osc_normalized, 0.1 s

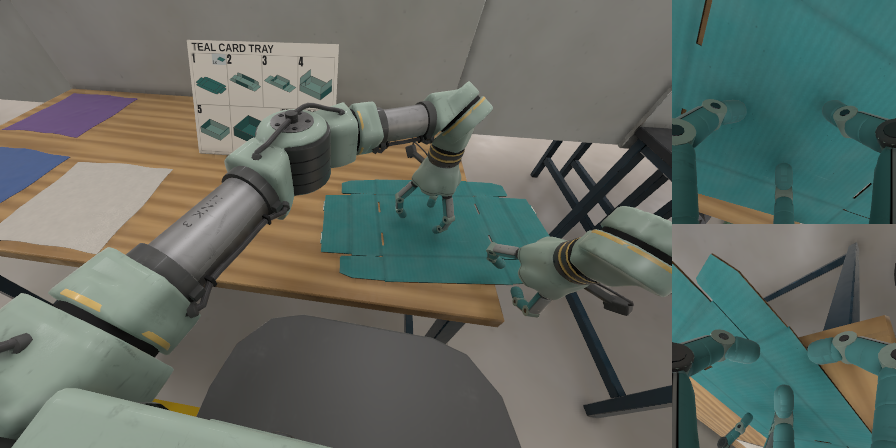R 420 -269 836, 42 1 -91, -47 86 -21, 44, tips 0 -30 133, 26 15 132, -26 15 132. L 556 -109 833, 0 0 -100, 91 -41 0, 75, tips 0 46 147, 39 -22 147, -39 -23 147. Base. Head 10 48. Camera 103 12 1278, 65 12 -75, 18 -98 0

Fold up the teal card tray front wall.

[0.000, 0.000, 0.000, 0.000, 0.000, 0.000, 0.38, 0.000, 0.000, 0.000, 0.000, 0.000, 0.000, 0.000, 0.000, 0.000, 0.001, 0.007, -0.004, 0.000, 0.000, 0.000, -0.06, 0.000, 0.000, 0.000, 0.000, 0.000, 0.000, 0.000, 0.000, 0.000, 0.000, 0.000, 0.000, 0.000, 0.000]
